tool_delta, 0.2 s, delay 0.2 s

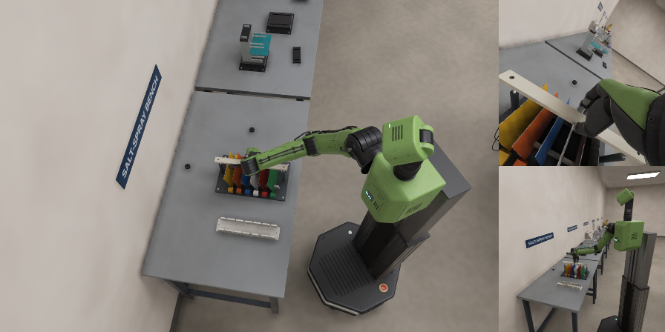R -126 1714 883, -6 100 4, 15 -3 99, 21, tips 14 28 125, 21 64 125, 4 65 125, -13 64 121. Base. Camera 1881, -7 89 45, 100 8 0

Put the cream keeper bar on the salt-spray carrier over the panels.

R498501508500500500485t501523493i499484494m500496499r500497499 B500500500
